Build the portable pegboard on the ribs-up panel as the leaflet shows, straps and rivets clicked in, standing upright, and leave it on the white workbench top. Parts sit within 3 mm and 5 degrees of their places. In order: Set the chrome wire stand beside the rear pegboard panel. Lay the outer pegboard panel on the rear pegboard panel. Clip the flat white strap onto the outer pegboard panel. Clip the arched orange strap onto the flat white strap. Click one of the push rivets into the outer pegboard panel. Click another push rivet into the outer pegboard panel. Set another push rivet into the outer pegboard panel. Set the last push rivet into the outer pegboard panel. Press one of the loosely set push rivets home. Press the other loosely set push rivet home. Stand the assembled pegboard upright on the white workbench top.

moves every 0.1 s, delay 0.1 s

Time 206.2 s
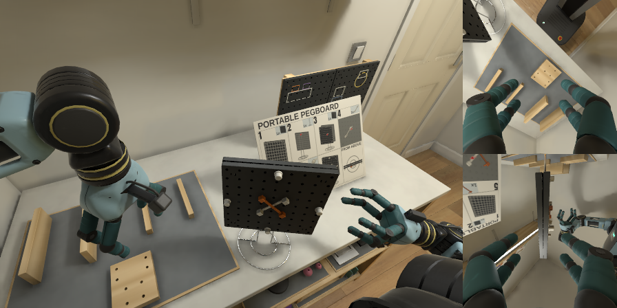C542 R573610324405476521479498402064t519459631i519540631m481541631r481460631e605600242 L462586302494600503456500410063t518540631i519460631m481460631r481540631e403543257 E473541

hold
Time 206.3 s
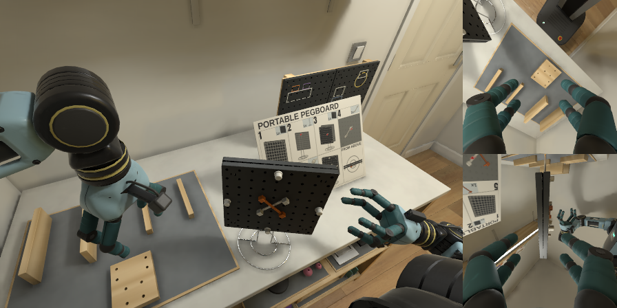C542 R573610324405476521479498402064t519459631i519540631m481541631r481460631e605600242 L462586302494600503456500410063t518540631i519460631m481460631r481540631e403543257 E473541

done
